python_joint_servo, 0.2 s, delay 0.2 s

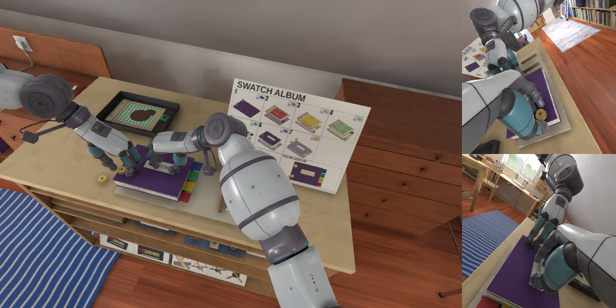R joints 87 37 -59 95 107 -66 -55, 695 3 100, -4 29 -96, -13 95 29, 26, tips 21 34 153, 30 81 154, 6 81 154. L joints 128 54 -112 114 103 -39 -24, 637 117 95, 0 1 -100, -26 97 1, 30, tips 21 -33 153, 33 -84 154, 9 -83 154. Torso joints 409. Base. Camera 369 -301 672, 61 19 -77, 37 -92 7
right.servo_j([1.515, 0.641, -1.033, 1.650, 1.872, -1.153, -0.954])
right.gripper.move(0.026)
right.move_thumb(0.021, 0.034, 0.153)
right.move_index(0.030, 0.081, 0.154)
right.move_middle(0.006, 0.081, 0.154)
left.servo_j([2.231, 0.944, -1.960, 1.996, 1.793, -0.687, -0.416])
left.gripper.move(0.030)
left.move_thumb(0.021, -0.033, 0.153)
left.move_index(0.033, -0.084, 0.154)
left.move_middle(0.009, -0.083, 0.154)
torso.move(0.409)
base.move(0.000, 0.000, 0.000)

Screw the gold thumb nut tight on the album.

right.servo_j([1.516, 0.641, -1.037, 1.648, 1.876, -1.148, -0.959])
right.gripper.move(0.029)
right.move_thumb(0.021, 0.032, 0.154)
right.move_index(0.030, 0.082, 0.155)
right.move_middle(0.006, 0.082, 0.154)
left.servo_j([2.261, 0.972, -1.999, 2.130, 1.237, -0.672, 0.425])
left.move_thumb(0.022, -0.032, 0.153)
left.move_index(0.033, -0.083, 0.154)
left.move_middle(0.009, -0.084, 0.154)
torso.move(0.407)
